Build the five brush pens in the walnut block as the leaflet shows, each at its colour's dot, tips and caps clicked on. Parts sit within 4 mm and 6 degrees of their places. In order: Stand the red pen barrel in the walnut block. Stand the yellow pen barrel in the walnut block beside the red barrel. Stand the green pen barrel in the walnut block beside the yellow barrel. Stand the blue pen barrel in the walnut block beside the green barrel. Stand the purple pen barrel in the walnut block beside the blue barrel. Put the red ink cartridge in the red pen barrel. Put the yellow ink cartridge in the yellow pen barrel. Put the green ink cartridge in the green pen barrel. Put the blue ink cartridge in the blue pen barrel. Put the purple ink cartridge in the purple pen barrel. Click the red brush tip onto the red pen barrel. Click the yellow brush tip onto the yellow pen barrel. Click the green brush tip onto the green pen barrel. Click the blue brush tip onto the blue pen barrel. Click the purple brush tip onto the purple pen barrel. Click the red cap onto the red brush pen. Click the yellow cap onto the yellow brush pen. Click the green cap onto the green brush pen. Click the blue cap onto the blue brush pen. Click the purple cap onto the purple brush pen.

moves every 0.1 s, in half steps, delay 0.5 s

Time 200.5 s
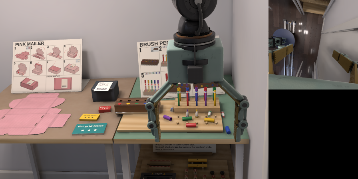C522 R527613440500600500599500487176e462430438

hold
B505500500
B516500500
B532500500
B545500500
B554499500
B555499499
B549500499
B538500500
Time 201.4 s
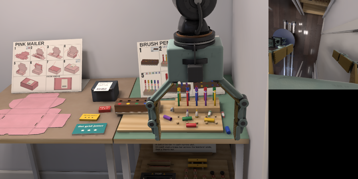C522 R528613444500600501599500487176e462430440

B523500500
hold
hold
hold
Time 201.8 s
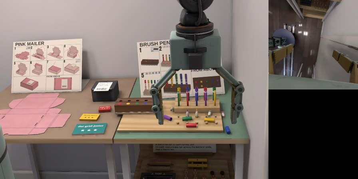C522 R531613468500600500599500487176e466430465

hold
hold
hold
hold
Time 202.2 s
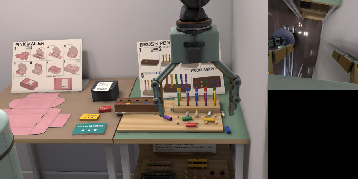C522 R532613473500600499599500487176e466430471

R500502518
R501504540
R502510577
R501512605
R502516626
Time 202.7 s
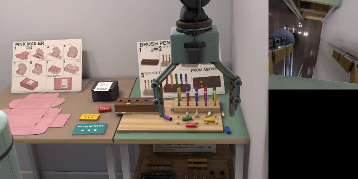C522 R532613473500600500599500487176e466430470

R501516633
R500518635
R501520636
R501518636
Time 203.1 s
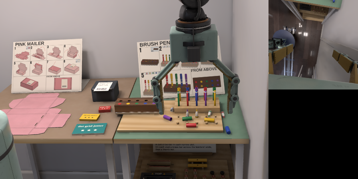C522 R532614481500600500599500487176e467431475

R501518636
R501518636506502499500
R501518636
R499518636
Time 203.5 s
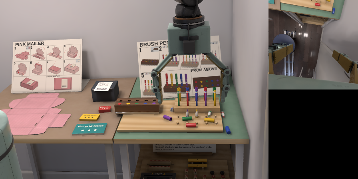C522 R532618511500600498599500487176e469436497

R500518638
R501518636
R503518638
R501520636504500498500
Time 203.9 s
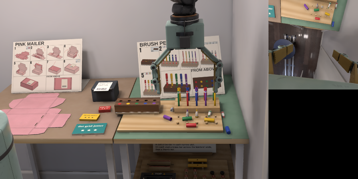C522 R532621535500600498599500486176e470440510

R501520636
R501518631
R501516621
R502512595506500499500
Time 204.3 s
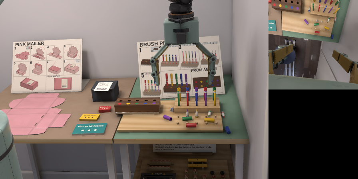C522 R532625563500600498599500486176e470448527

R500510562
R501506530
hold
R501502498
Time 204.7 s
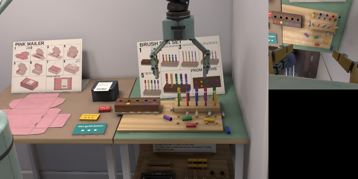C522 R532629590500600498599500485176e469458544

hold
hold
hold
hold
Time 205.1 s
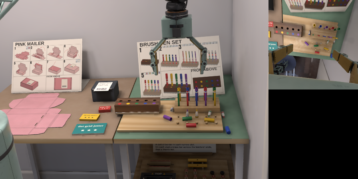C522 R532631605500600498599500485176e468464552

hold
hold
R509506508500494500460
R520512517500486500460
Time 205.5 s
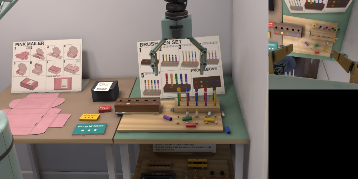C522 R532631605500600500599500485176e468463551

R537520531500472500460
R551524539500462500460
R558530546500456500460
R562532551501454498460
R563532552503452497460
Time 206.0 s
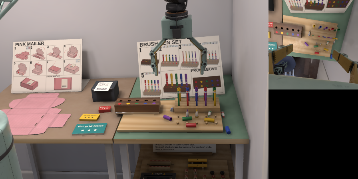C522 R534632606500600500599500488171e470465552

R563532552503452497460
R563534552503452497460
R562534551504452495460
R554534545504458495460
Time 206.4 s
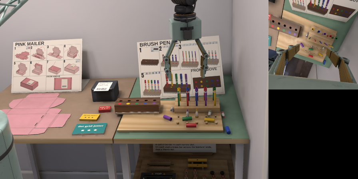C522 R544637614498600499599502516114e476479557

R543534536504468495500
R528528523504480495500
R512520510503490497500
R505512504503496497500
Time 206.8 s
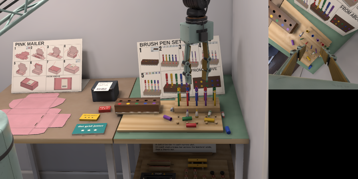C522 R555642623498600498590502544064e481492562

R502508501
hold
hold
R500500500
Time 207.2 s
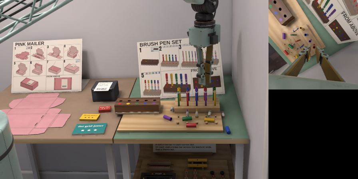C522 R564649631499600499575502566024e486507566

hold
hold
hold
hold
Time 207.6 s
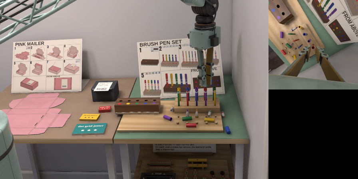C522 R565651631500600499575501566024e486507566

R500508500
R500518500
R500530500
R500536500
R499532502
R499524502
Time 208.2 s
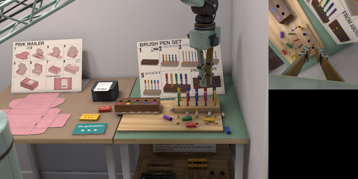C522 R565651631500600500575500566024e486507566

R498514499
hold
R500504500
hold
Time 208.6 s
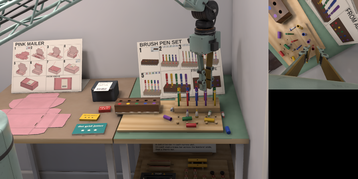C522 R565658631500600499575501566024e487512567

R500502500500500500476
hold
hold
hold
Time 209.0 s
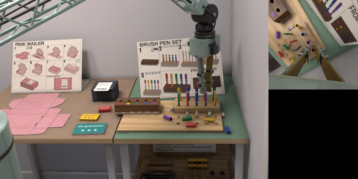C522 R564660631500600500575500566024e487513567

hold
hold
R500488500
R500474500
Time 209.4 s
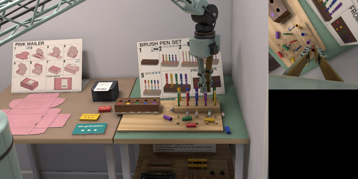C522 R564660631500600500575500566013e487513567

R500452500
R499436502
R493414502501498498500
R483402502503494497500
R457406501503488497500
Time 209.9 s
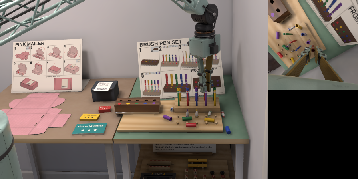C522 R564658631500600500575500566013e487512567

R431422502501484498500
R400454505499480502500
R374478508496478505500
R361496507493476505500
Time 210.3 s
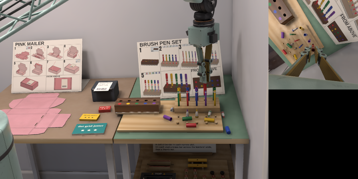C522 R563644631502600501574498567013e485503565

R357500506495474506500
R358500505495474506500
R358500505495474506500
R360500506495474506500
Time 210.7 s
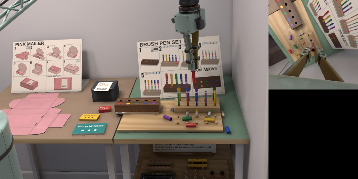C522 R548630632504600504565495575013e474482562

R357500506498472506500
R359502508499472504500
R360504506499472504500
R371516505496472505500
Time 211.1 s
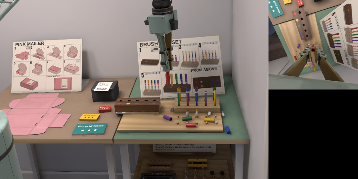C522 R515630633503600502549497587013e456465566

R385532504496474505500
R417558504498480506500
R443572502498484506500
R473564501
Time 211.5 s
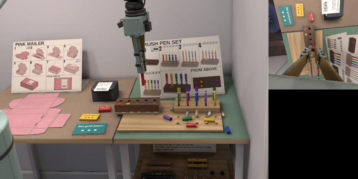C522 R486630635503600502531497595013e440456570

R489544501500496503500
R497520500
R498510499
hold
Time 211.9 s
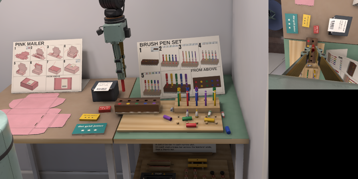C522 R469638635502600500517499599013e433456575

hold
hold
hold
hold
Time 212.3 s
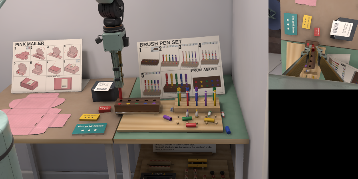C522 R466646635500600500514500599013e434462579

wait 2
R500502500
R500506500
R501510498
R501512498
R500512500
R500512500
R500514500
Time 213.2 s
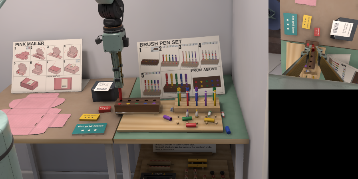C522 R466646635500600500514500599013e434463580

R500512500
R500510500
R500512500
R500512500
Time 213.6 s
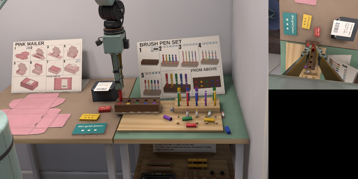C522 R466649635500600500514500599013e435465581

R500512500
R500512500
R500512500
R500512500
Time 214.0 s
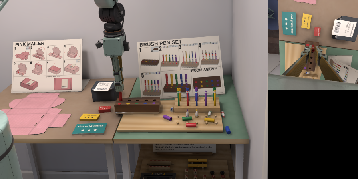C522 R466651635500600500514500599013e435466582

R500512500
R500512500
R500512500
hold
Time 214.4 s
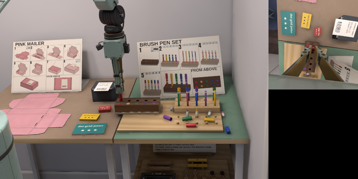C522 R466654635500600500514500599013e436468583

hold
R500504500500500500510
R500502500500500500506
hold
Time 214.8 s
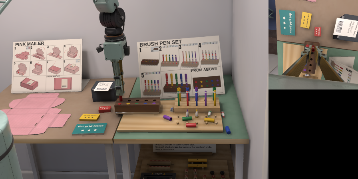C522 R466657635500600500514500599013e437470584

hold
hold
hold
R500486500
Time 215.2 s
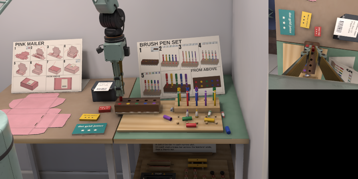C522 R466657635500600500514500599013e437470584

R503472500500500500505
R514450501
R533440501
R566448502
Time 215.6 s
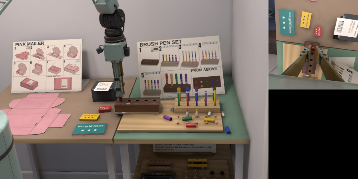C522 R466657635500600500514500599019e437470584

R598464501
R625486502
R639496501
R644502502
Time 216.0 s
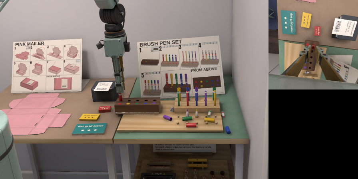C522 R469648635500600501514499599024e436464580

R645504501500502497500
R644504502
R639506501
R619518500
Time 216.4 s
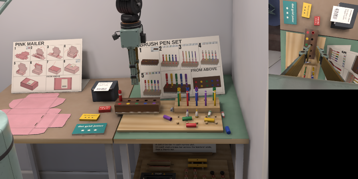C522 R489643635499600500514500599024e444466576

R592530498
R554534501
R526530500
R507520501
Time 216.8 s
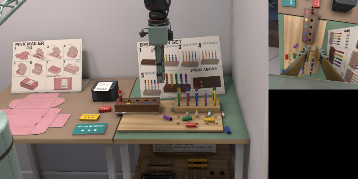C522 R518643636498600499515501599024e460477572

hold
R500504500
hold
R500502500
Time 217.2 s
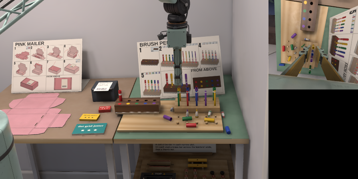C522 R534649636498600499515501599024e471489571

hold
hold
hold
hold
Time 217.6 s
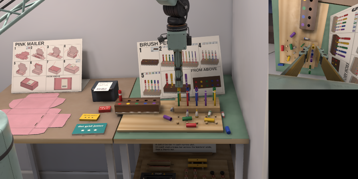C522 R535651635500600500515500599024e471490571

R499508502
R497516500
R497528500
R499534502
R500532500
R500526500
R498514499
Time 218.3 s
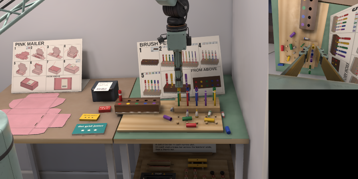C522 R535652636500600500515500599024e472491572

R500508500
hold
hold
R500500500500500500476
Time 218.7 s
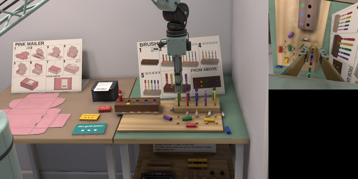C522 R534657636500600500515500599024e473494573

hold
hold
hold
hold
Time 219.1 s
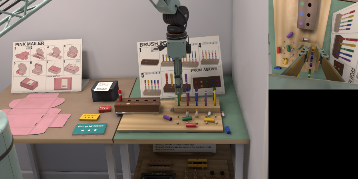C522 R534660636500600500515500599024e473496573

hold
hold
hold
R500490500
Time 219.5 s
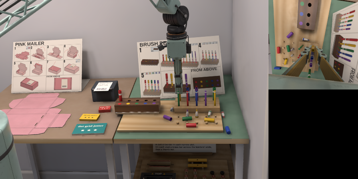C522 R534660636500600500515500599013e473496573

R500476500
R500456500
R494444501
R472444500499496502500
R446452499499490502500
R410470498499482502500
R383482497499476502500
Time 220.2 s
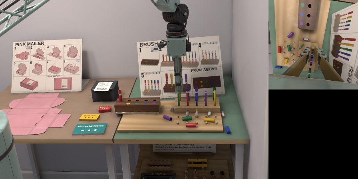C522 R534655636500600500515500599013e472492572

R368490497499474502500
R363492496497474503500
R363494496496474505500
R366494496496474505500
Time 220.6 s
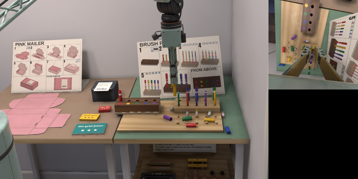C522 R524645635500600501508499600013e465481571

R382500495496476505500
R404506496498482506500
R442512498498488506500
R473514498
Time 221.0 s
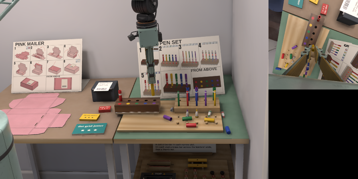C522 R497644635502600501489499599013e450468574

R493512499499498504500
R499508502
R499502502
hold
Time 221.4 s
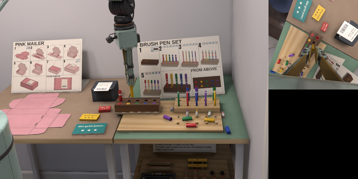C522 R477644634501600500476500597013e439463577

hold
hold
hold
hold
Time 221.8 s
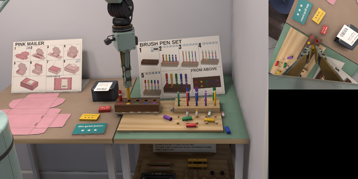C522 R476646634499600499475500597013e440465578

hold
R501502498
R503506500
R503510500
R503512500
R501512498
R500512500
R500512500
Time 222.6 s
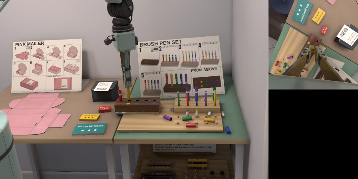C522 R476646634499600500475500597013e440465578

R500512500
R500512500
R500512500
R500512500
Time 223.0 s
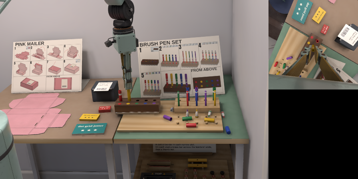C522 R476649634499600500475500597013e441466578

R500512500
R500512500
R500512500
R500512500
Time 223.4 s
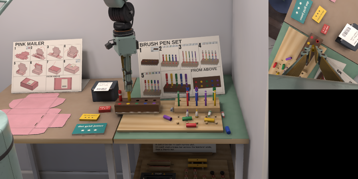C522 R476652634499600499475500597013e442468580

R500512500
R500512500
R500512500
R500508500
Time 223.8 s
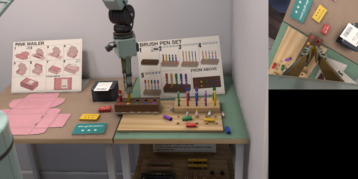C522 R476654634499600499475500597013e442470581

hold
hold
R500500500
hold
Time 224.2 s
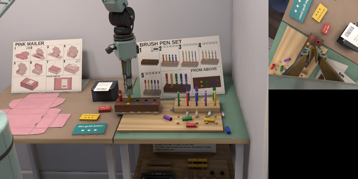C522 R476656634499600500475500597013e443471581

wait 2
R500500500500500500510
R500500500500500500506
hold
R498502499
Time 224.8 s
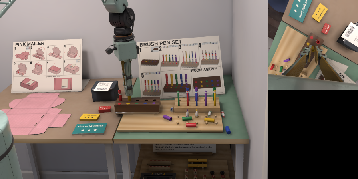C522 R476657634499600500475500597013e443472582

hold
hold
hold
hold
R500488500
